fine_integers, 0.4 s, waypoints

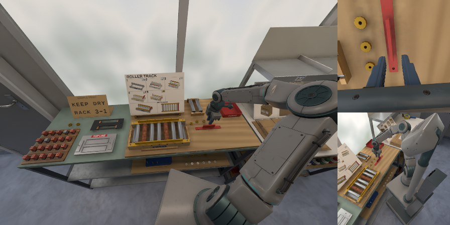R 540 53 115, 0 1 -100, -92 -39 0, 26. Base. Head 18 48. Camera -1 173 733, 64 21 -74, 31 -95 0
53993,5320,11530,-26141,17381,111,2554,0,0,0,3141,8375

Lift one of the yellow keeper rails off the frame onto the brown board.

43209,18091,12991,-26180,17404,62,2554,-1,1,4,3137,8375
